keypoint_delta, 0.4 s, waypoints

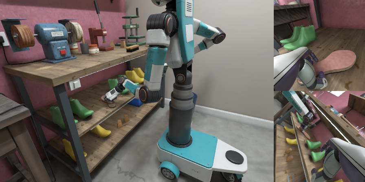R 170 389 1230, -46 87 17, -88 -42 -20, 38, tips 15 9 115, 15 87 116, 7 36 86, -9 32 79, -18 32 70. L -245 530 1020, -21 90 39, 88 0 48, 15, tips 17 -23 105, 17 -74 106, 7 -33 70, -8 -29 64, -17 -31 57. Camera 1021, -2 41 91, 100 6 0

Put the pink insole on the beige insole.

R500500500496498499504502501t500500500i500499500m499499500r500499499l500500501 L500508500487500492513500507t501483494i503518491m500500500r499500499l501500501
